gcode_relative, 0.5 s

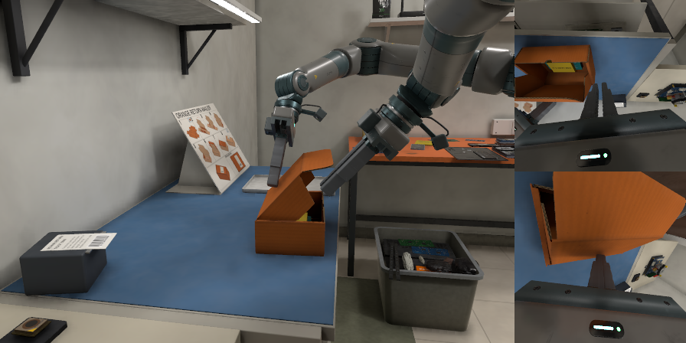R 700 12 127, 12 53 -84, -4 85 53, 0. L 568 177 164, 67 -4 -74, -9 99 -13, 9. Base. Camera 562 947 374, 18 -96 -23, -98 -18 -2

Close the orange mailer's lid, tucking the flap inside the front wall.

T1 G91 G1 X0.1 Y0.0 Z-0.1
T2 G91 G1 X-5.1 Y-84.0 Z46.1 A-11.6 B10.5 C-6.1 S0.0
